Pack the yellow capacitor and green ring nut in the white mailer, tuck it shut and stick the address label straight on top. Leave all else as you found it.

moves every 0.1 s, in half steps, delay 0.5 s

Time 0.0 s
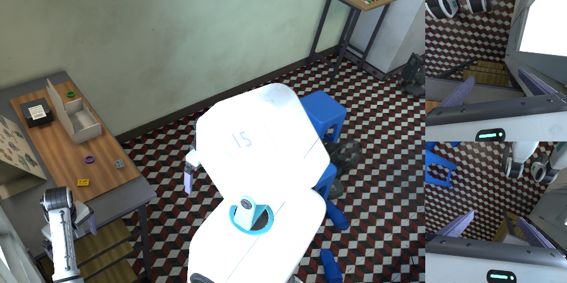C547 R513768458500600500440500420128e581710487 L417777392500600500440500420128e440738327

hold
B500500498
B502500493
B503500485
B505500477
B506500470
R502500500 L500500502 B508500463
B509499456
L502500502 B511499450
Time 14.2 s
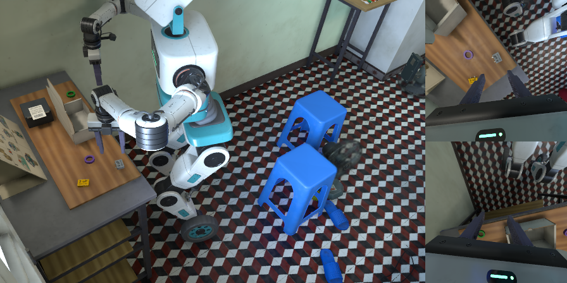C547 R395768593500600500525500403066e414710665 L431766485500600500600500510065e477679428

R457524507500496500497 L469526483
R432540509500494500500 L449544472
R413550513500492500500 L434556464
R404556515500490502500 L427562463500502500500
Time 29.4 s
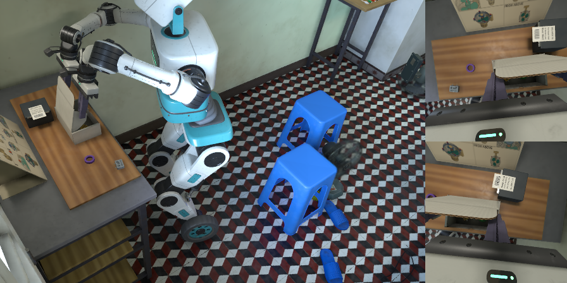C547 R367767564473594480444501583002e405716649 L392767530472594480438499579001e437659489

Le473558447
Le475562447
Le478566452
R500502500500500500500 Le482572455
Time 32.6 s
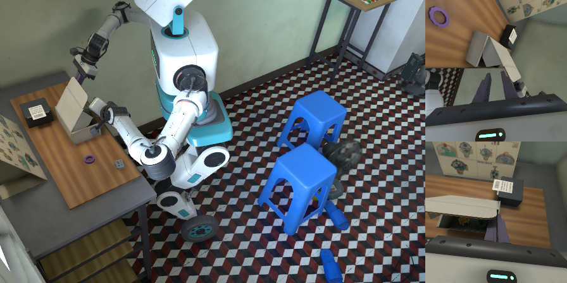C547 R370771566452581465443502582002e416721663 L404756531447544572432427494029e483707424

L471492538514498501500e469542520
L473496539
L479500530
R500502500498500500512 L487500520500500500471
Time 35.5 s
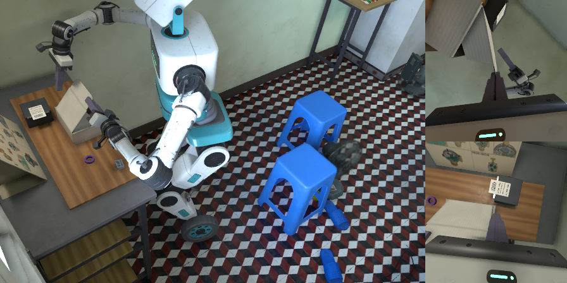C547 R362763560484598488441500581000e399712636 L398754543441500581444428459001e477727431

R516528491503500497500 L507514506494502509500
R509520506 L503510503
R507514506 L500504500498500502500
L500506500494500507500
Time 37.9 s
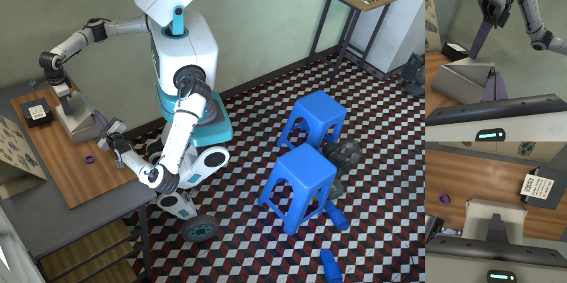C547 R373775542504600503442500581000e397715610 L400772545442500582561434543001e482741436

L503486505526498465500e505498497
L505486505530500458500e503496497
L505484505530500458500e499494496
L506486501525500465500
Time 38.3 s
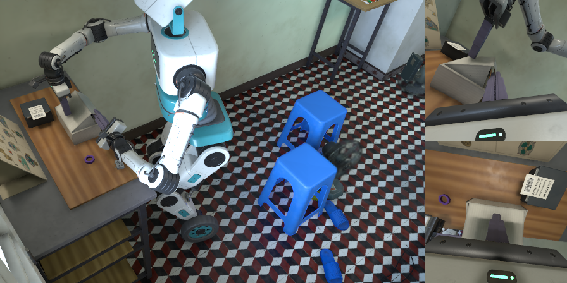C547 R373775542504600503442500582000e397715610 L401772545442500581556428540001e482741436

L513492487515500479500
L521494472503498495488
L528488467486496509500
L528478469473494518500
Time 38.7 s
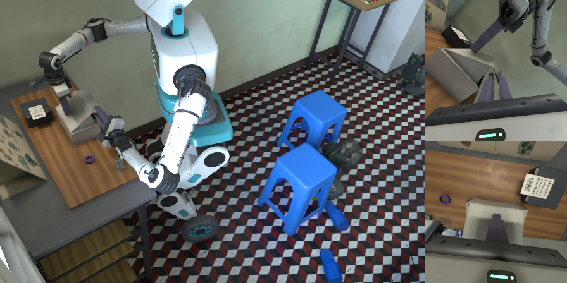C547 R373775542504600503442500582000e397715610 L402769546442500581532408523012e482740435

L518480484474494517500
L507486495481496512500
L500488502485496511500
L501488506486496509500
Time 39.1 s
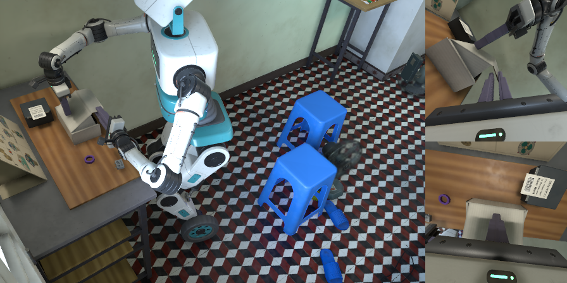C547 R373775542504600503442500582000e397715610 L406767542440502580525406521012e487736432

L504486511486498509500e560566543
L503486503485498511500e568568554
L501488496485496511500e560558553
L499490496486494509500e543544545
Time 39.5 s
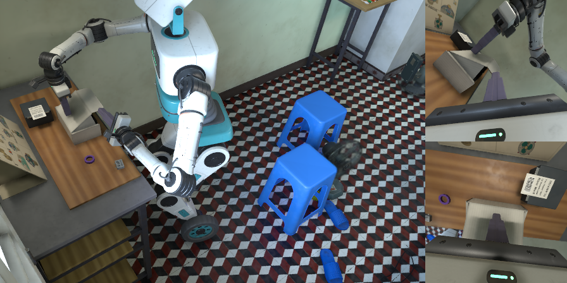C547 R373775542504600503442500582000e397715610 L408763539437509577534414538000e497738431

L498490500486494509500e528534539
L491490512488496509500e513542550
L470494540490498508500e484564578
L452498567493498505500e456574601
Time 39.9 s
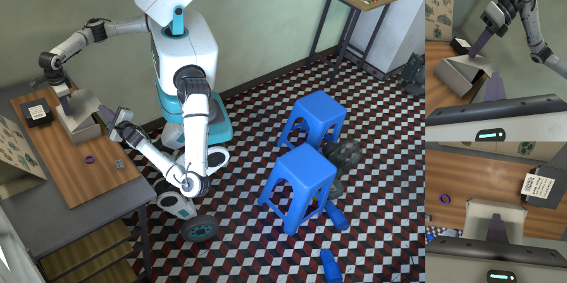C547 R373775542504600503442500582000e397715610 L409760541435513575539421548000e511752442

L442502581e439564603
L449510572495500503500
L467522544489502512500
L486534517481504520500
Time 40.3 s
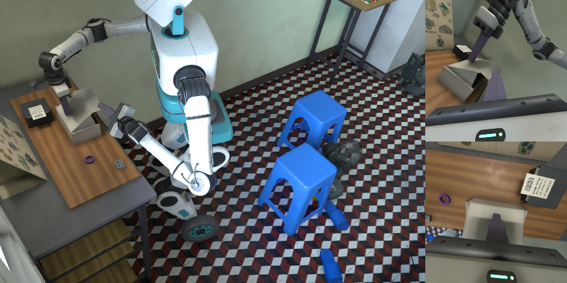C547 R373775542504600503442500582000e397715610 L406759544432516571542429556000e513762454

L494536501473506527500
L493536494468508534500
L488532491462510539500
R500502500 L484528488458510542500
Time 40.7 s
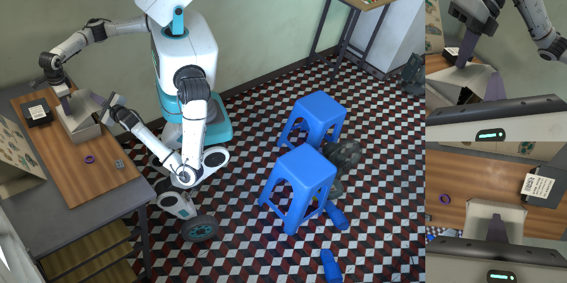C547 R373775542505600503442500582000e397715610 L396761558431517570545434560000e502772470

L479522485455510543500
L477518482458508542500e473482473
L478512481467506536500e483488484
L483508484476504523500e490492490
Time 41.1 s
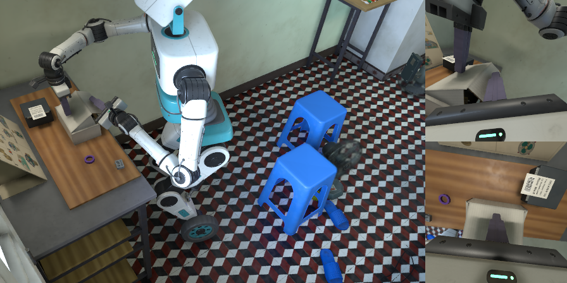C547 R373775542504600503442500582000e397715610 L395768559431516571562462569000e498769463

L488504489487502511500e495496495
Le500498500
hold
hold
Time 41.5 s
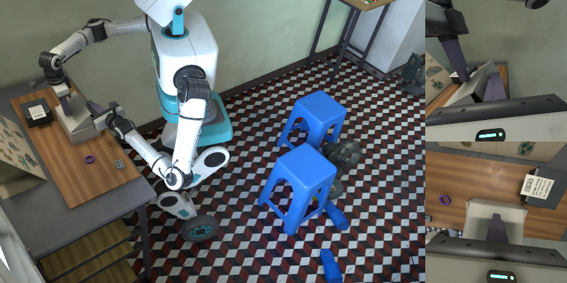C547 R373775542504600503442500582000e397715610 L391772556432516571572503569000e493765458

R502508502 L495500495
L495504495
R502512502 L495512495
R503514503 L497518495
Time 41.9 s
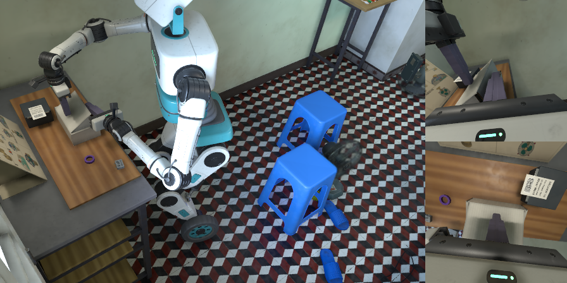C547 R373775542504600503442500582000e397715610 L390772556432517571573510567000e492764457

R503514503 L501518496
R503516503 L504518499
R503516503 L504512499
R503514505 L502506500
hold
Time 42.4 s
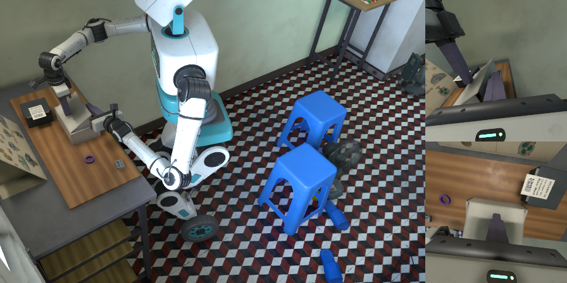C547 R373775542504600503442500582000e397715610 L390775556432517571573510567000e492764457

hold
R502512502
hold
L500496498
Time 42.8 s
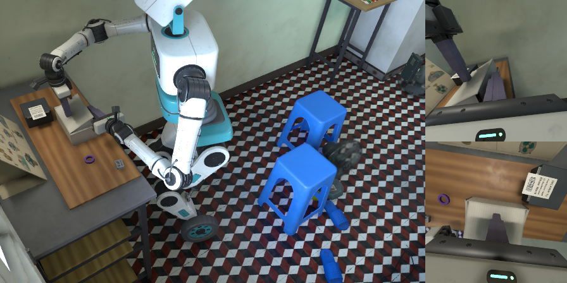C547 R374777542504600503442500582000e397716610 L392777556432517571573510568000e493764457

R500512502 L510494500
R498512500 L525490500
R498514500 L543480481
R498514500 L555466457
R498502500 L557460439502500498500
R502484502 L548462435506500493500
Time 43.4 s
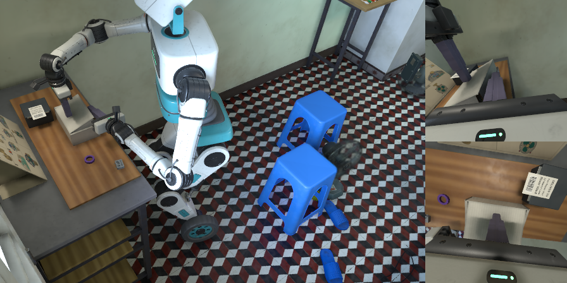C547 R374777542505600503442500582000e397716610 L392777556431517571573510568000e494765458

R518474512497502503500 L512472439515498481500
R535476525497500505500 L475484449526496467534
R542486532497500505500 L450494460532496458500
R542494530497500503500 L440500466533494456500
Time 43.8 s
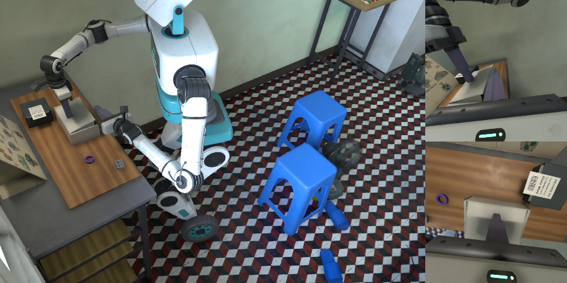C547 R374778542505600503442500582000e397717610 L403771548431517571572510568000e506760450

R536502523497500503500 L438502467532494458500e434456475
R518510512 L443504471530494460500e453480491
R503516503 L445502471527494463500
R500522500 L447502473529496462500
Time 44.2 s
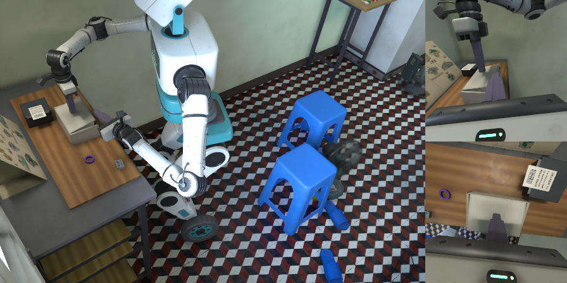C547 R380774547501600501443500582000e397716618 L401767537434520572570482569000e501748438

R502526500 L434502466535494453500
R500532500 L424502466541494446500
R500532500 L418506473541494446500
R500526500 L417512487538494449500
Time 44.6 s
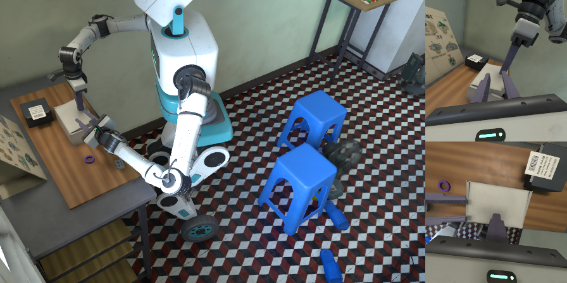C547 R385775550499600500443500582000e398718623 L388767530437523574557448564034e490744436

R500518500 L416520507534494452500
R500520500 L417528524529494455500
L420536535525494463500
L430540535521494470500
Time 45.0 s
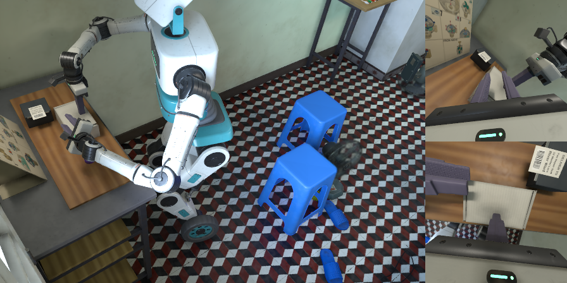C547 R385781550500600500443500582000e399721623 L372768524444523579528415545034e479747442

L454540530510496482500
L475532521501496494500
hold
hold
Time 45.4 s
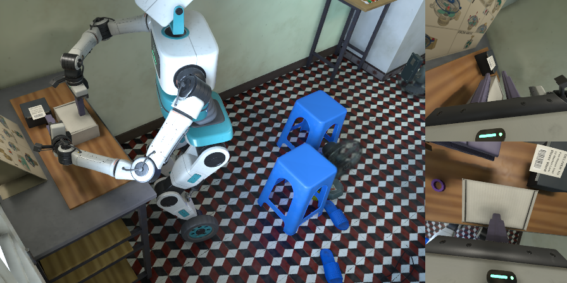C547 R385781550499600499443500582000e399721624 L354772528448521583497403523034e461748455

L498504498
hold
hold
hold
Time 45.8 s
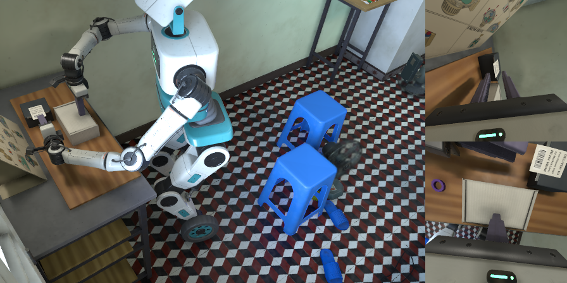C547 R385781550499600499443500582000e399721624 L348778533449521583489402517034e455749463

L496504499
hold
hold
hold
R500500502 L490504510
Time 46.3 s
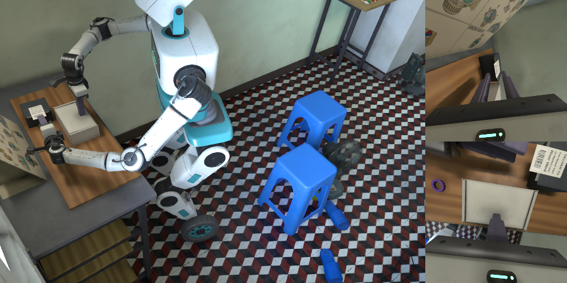C547 R385781550499600499443500582000e399721624 L348778533448521583489402518034e455749463

R497480505 L480508524
R480462526 L475510539
R463454547 L473508545500500500500
R454458555 L477508536
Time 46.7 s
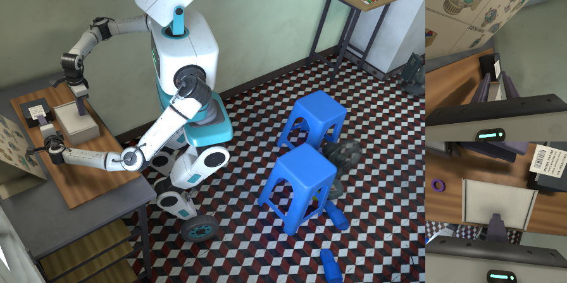C547 R385781550499600499443500582000e399721624 L348779533448521583489402518034e455749463

R460466550 L484506523500500500466
R471474536 L491504510
R482484523
R491494510
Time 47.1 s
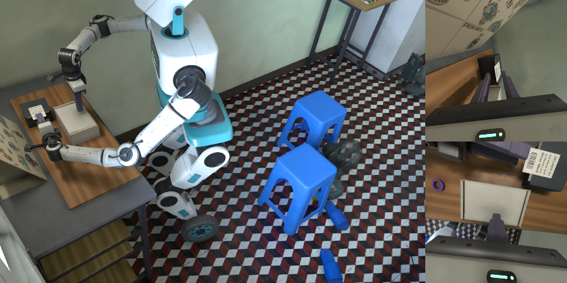C547 R380775555499600500443500582000e398718628 L343780540448521583489402518034e449749471

hold
hold
hold
hold
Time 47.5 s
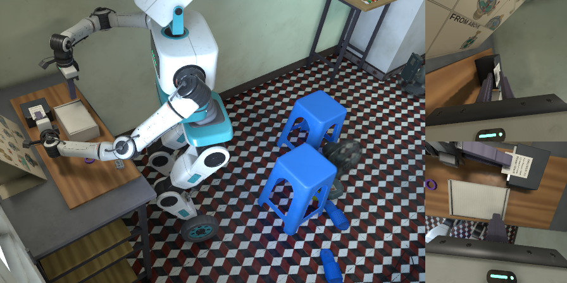C547 R374769563500600500443500582000e399714633 L341781544449520583489402517002e447748475

hold
L500498502
L499486504
L496468507
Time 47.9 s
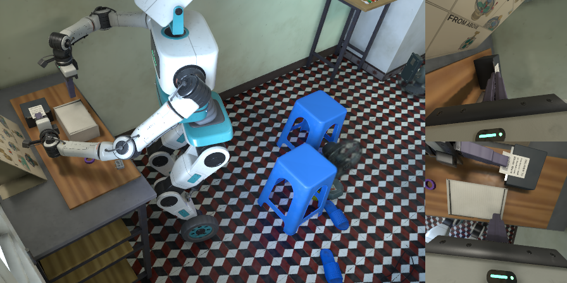C547 R373769564500600500443500582000e399714634 L341780544448520583489402517000e447748475

L498458508
L522464493500498500500
L551474475
L574484462502498500500
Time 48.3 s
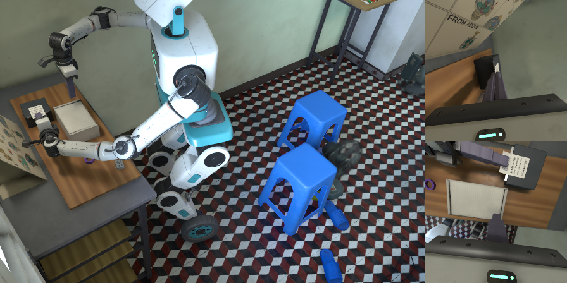C547 R373769564500600500443500582000e399714634 L341779544448521583489402517000e447747474

L587488460502498500500
L593494472502498500500
L593496487503498503500
L596500503503498503500
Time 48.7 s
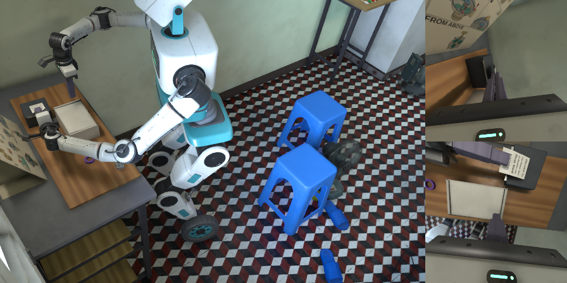C547 R373769564500600500443500582000e399714634 L345772542447521582489402518000e452747464

R498500500 L593504515
R492502492 L578510520502500500500
R484506482 L555516521502498500500
R481506477 L525520516
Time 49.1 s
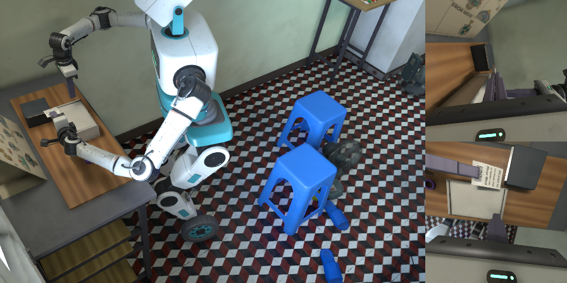C547 R373769564500600500443500582000e399714634 L365770536445520581489402516000e469748449

R481506477 L504518511502502500500
R489504487500502500500
hold
R500500500 L500500502
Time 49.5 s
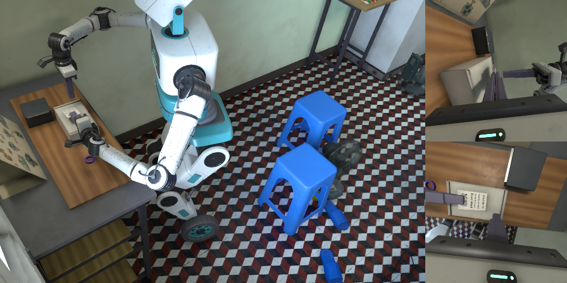C547 R372770562500600500443500582000e398714631 L382772540443518580489402515000e481749443

hold
hold
hold
hold
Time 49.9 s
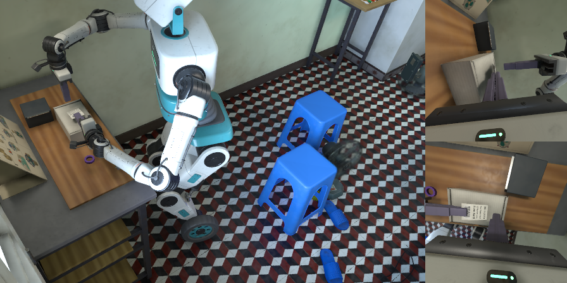C547 R369770559500600500443500582000e398714628 L382775541444518581490402514000e482751445

L502498500
hold
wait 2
R506506491 L498502500
R513516480 L498506500
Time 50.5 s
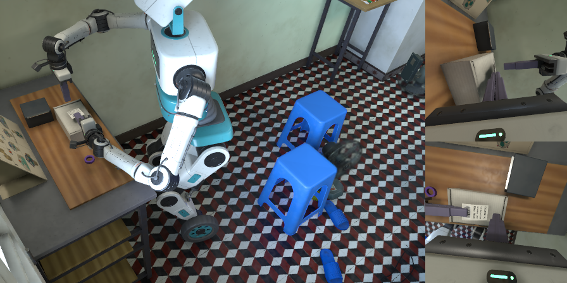C547 R369770559500600500443500582000e398714628 L382774541444518581489402514000e481751445

R522526466 L498512502
R527532461 L495514503
R520534474500498500500 L496510501
R507530489 L498506500
R500526498
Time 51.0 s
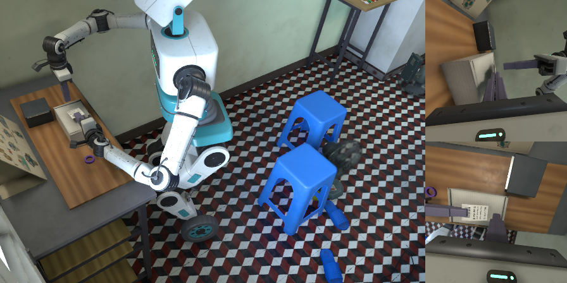C547 R370771558500600500443500582000e398715626 L382775541444518581490402514000e481752445

R500522500 L500502502
R500516500
R500514500 L500500500500500500510
L500500500500500500508
